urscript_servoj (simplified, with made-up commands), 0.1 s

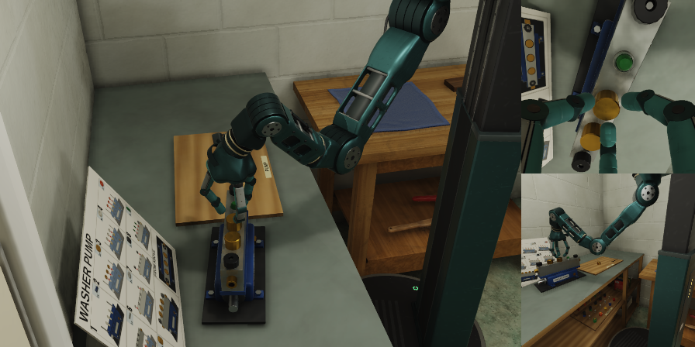R joints -45 39 98 -32 -106 -146, 465 310 177, 1 0 -100, -99 10 -1, 34, tips 0 -25 151, 22 13 152, -22 12 152. Torso joints 652. Base. Camera 333 1253 934, 6 -82 -57, -100 -7 -2
servoj([-0.7903, 0.6732, 1.7093, -0.5521, -1.8476, -2.5504])
rq_move(197)
set_thumb([0.000, -0.025, 0.151])
set_index([0.022, 0.013, 0.152])
set_middle([-0.022, 0.012, 0.152])
set_torso([0.652])
set_base([0.000, 0.000, 0.0000])

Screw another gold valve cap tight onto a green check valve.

servoj([-0.7241, 0.6573, 1.8171, -0.5664, -1.9159, -2.6140])
rq_move(158)
set_thumb([0.000, -0.036, 0.152])
set_index([0.032, 0.019, 0.153])
set_middle([-0.033, 0.019, 0.152])
set_base([0.000, 0.000, 0.0002])
